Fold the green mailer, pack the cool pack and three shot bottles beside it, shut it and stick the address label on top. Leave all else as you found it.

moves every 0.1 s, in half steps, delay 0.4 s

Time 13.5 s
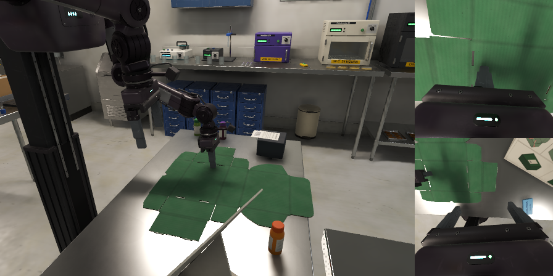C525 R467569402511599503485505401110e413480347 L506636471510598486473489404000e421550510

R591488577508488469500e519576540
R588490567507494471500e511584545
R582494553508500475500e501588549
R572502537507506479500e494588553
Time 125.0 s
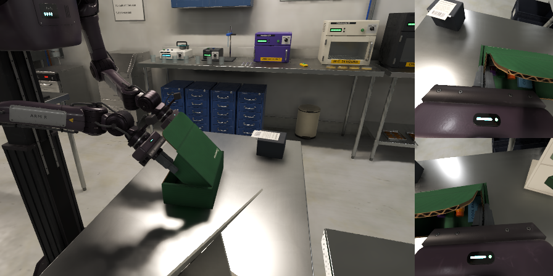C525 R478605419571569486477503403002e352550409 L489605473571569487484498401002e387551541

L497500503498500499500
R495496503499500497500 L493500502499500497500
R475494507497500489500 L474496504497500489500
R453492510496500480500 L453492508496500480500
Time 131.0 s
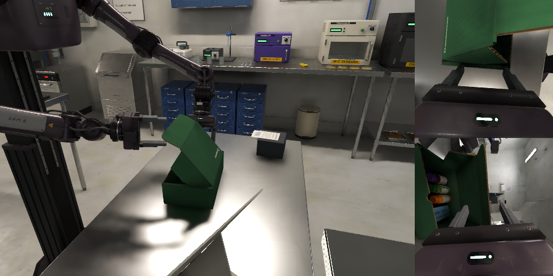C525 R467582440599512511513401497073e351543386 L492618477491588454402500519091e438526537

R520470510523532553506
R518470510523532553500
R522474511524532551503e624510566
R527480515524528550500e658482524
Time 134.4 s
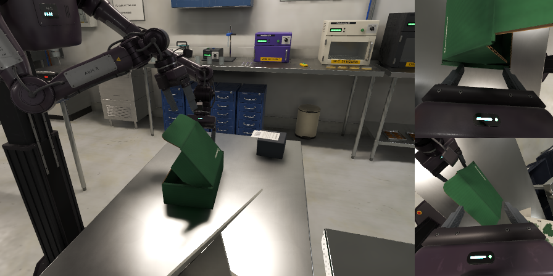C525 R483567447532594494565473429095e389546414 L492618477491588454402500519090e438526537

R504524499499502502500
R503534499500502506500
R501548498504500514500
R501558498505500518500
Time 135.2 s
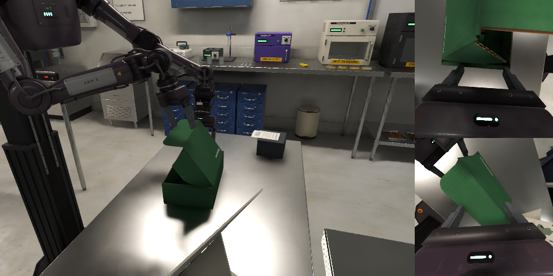C525 R481584447526596496567479429095e385547420 L492618477491588454402500519090e438526537

R507566498499500497500
R516558495499502491500
R525542493499502496500e513496504
R528534492500502500497e523492499
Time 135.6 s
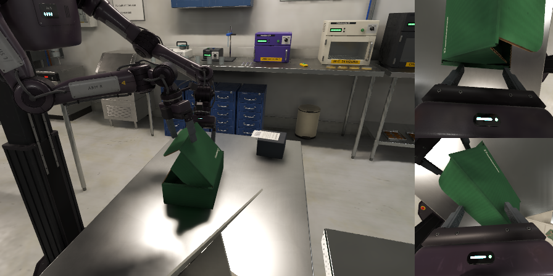C525 R481595447521598496568483429095e385547424 L492618477491588454402500519090e438526537

R514532494497500489500e497502489
R497532497495500477500
R492524500499500483500
hold
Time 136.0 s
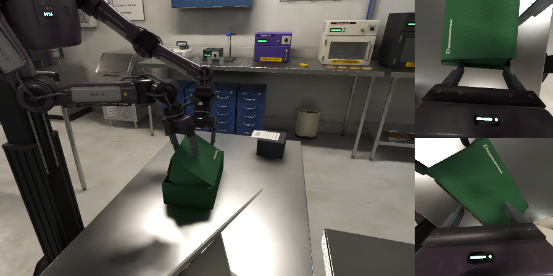C525 R483607447522597496568481429095e385547427 L492618477491588454402500519090e438526537

hold
R501504498501502503500
hold
hold
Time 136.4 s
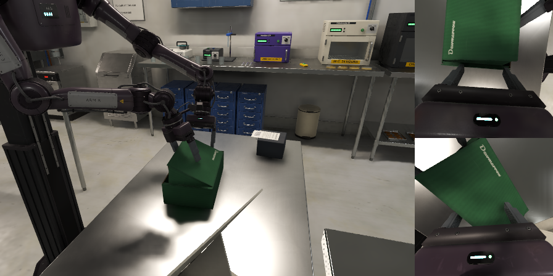C525 R484612447533594493565472430093e381549424 L492618477491588454402500519090e438526537

hold
Re504498487
Re509498471
Re512496468
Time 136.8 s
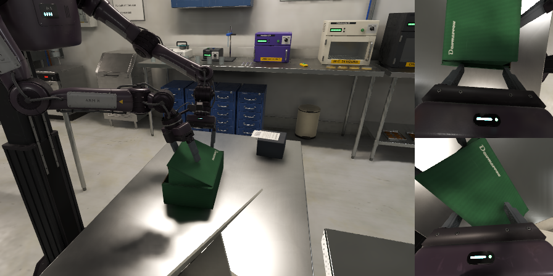C525 R484612447533594493565472430093e381549424 L492618477491588453402500519090e438526537

Re514494469
Re515494471
R501504498503500505517e519492479
R493502502506502529500e536488526
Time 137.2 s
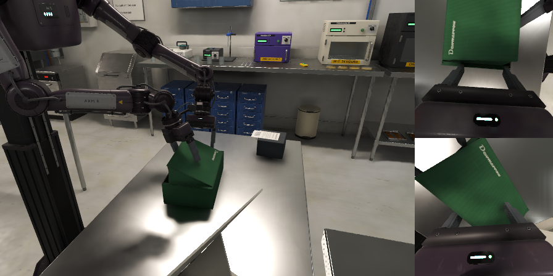C525 R484612447533594493565472429093e382548421 L492618477491588454402500519090e438526537

R482500509512504556500
R479506512514502557500
R483516507512500543500
R486522506507500530500
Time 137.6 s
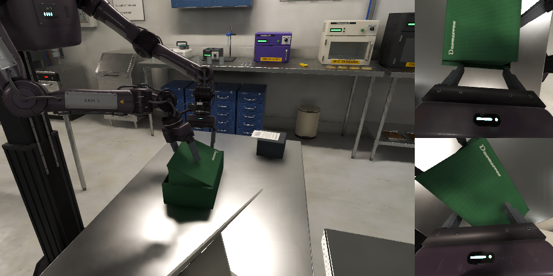C525 R484612447532594494565473429093e385547414 L492618477491588454402500519090e438526537

R489518503506500521500
R491518501504500514500
R494518500501500509500
hold
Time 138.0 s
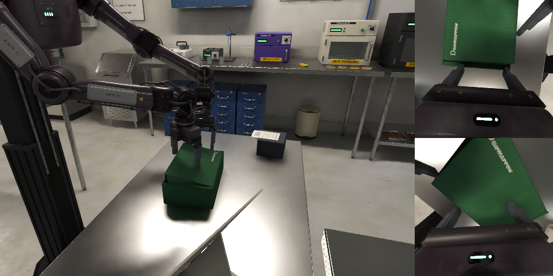C525 R481614448495600501569504428110e397541426 L492618477491588453402500519090e438526537

R494510500
hold
hold
hold
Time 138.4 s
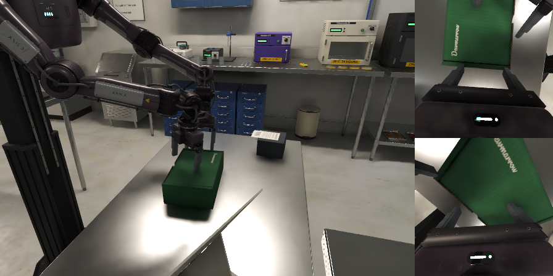C525 R481616449488599502569509428110e403538428 L492618477491588453402500519090e438526537

Re516488497
R496508501
R491496501e509494497 L498510508
R485464502 L499480516
R484444499503500503500 L500460521
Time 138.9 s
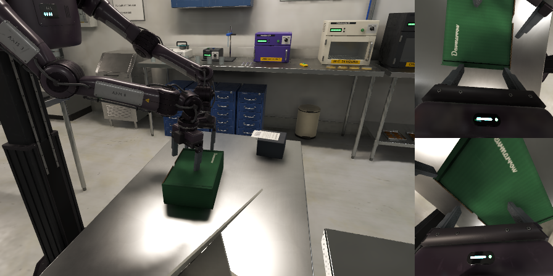C525 R481616449489599501569509428110e403538428 L492618477491588453402500519090e438526537

R487456500e495502503 L498464512
Re514490496 L492486506
R492492491500502500497 L494490505
R484482476501508496500 L498470518503500497500
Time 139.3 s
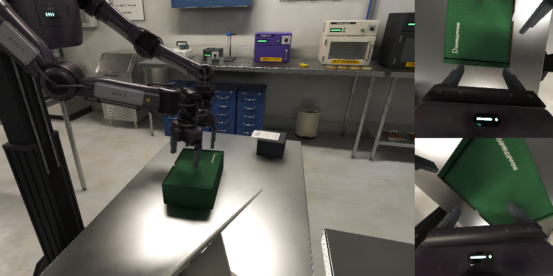C525 R480612449487599502569510428110e402538427 L493616479491589455402500519091e437526540

R473472460501514490500e461524492 L499452535506500495500
R460476439498520485494e444532485 L496450551507498492500
R455484423500526481488 L494458553507498492500
R453488416500528481500 L494478532504500495500
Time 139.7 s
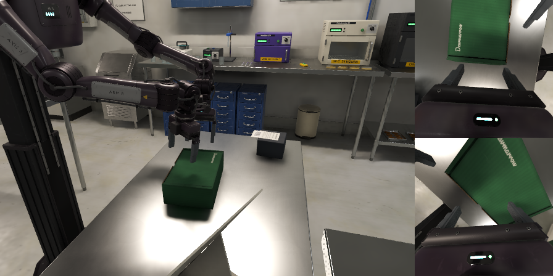C525 R478608448487599503567511427110e400539428 L493611481492589455402501519091e436526545

R456490415500526481494
R456492413500526481500 L499500496
R456490413500528479494
R456488415498528479500 L498500499
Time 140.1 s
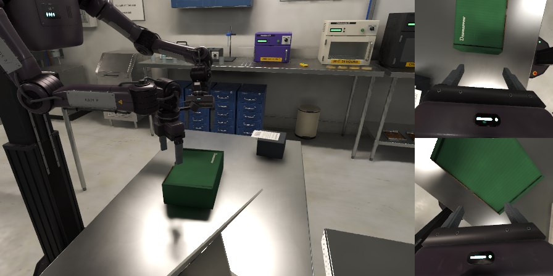C525 R470603434500600504555503416095e386547426 L493602492498591460402505518091e433525557

R455488417498528480494
R453488416500528481500
R454488414500528479493
R456488415500528479500
